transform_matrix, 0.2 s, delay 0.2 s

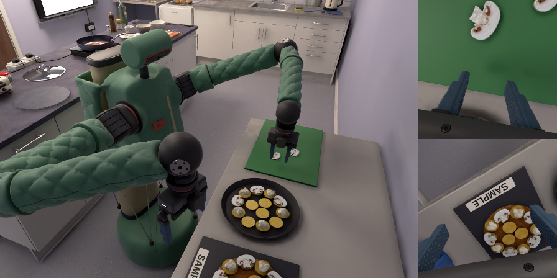R 642 -492 224, 0 0 -100, 8 100 0, 110. L 693 61 68, 0 0 -100, 98 18 0, 48. Camera 921 -825 775, -44 69 -58, 84 54 1
right matrix: -0.996 0.084 -0.003 0.642 0.084 0.996 0.001 -0.492 0.003 0.001 -1.000 0.224; gripper: 0.110
left matrix: -0.180 0.984 -0.002 0.693 0.984 0.180 0.001 0.061 0.001 -0.002 -1.000 0.068; gripper: 0.048

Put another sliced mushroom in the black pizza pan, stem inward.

right matrix: -0.996 0.084 -0.003 0.643 0.084 0.996 0.001 -0.491 0.003 0.001 -1.000 0.224
left matrix: -0.099 0.995 -0.001 0.712 0.995 0.099 -0.001 0.156 0.000 -0.001 -1.000 0.063
